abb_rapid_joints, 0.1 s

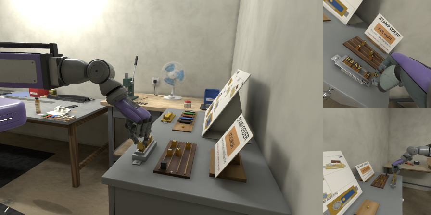R joints -17 91 6 -10 -54 16, 638 168 1012, 1 0 -100, 100 7 1, 0, tips 15 38 121, 15 64 122, 7 32 70, -8 28 65, -17 31 56. Torso joints 706. Base. Camera 870 -349 1260, -30 92 -24, 95 32 4
MoveAbsJ [-17.2,91.2,6.4,-10.0,-54.2,16.2], vmax, fine, tool0;
g_MoveTo 0.0;
Set_thumb [15.5,37.9,120.6];
Set_index [15.5,64.5,122.3];
Set_middle [7.1,32.2,70.1];
Set_ring [-8.3,28.4,64.8];
Set_little [-17.2,30.7,56.1];
Set_torso [705.7];
Set_base [0.0,0.0,0.0];

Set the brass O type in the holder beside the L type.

MoveAbsJ [-17.3,90.6,6.7,-10.2,-53.6,16.5], vmax, fine, tool0;
Set_thumb [16.3,45.8,117.1];
Set_index [16.6,56.3,120.6];
Set_middle [7.0,32.1,69.8];
Set_ring [-8.4,28.5,63.7];
Set_little [-16.8,30.6,56.5];
Set_base [0.1,0.0,0.0];
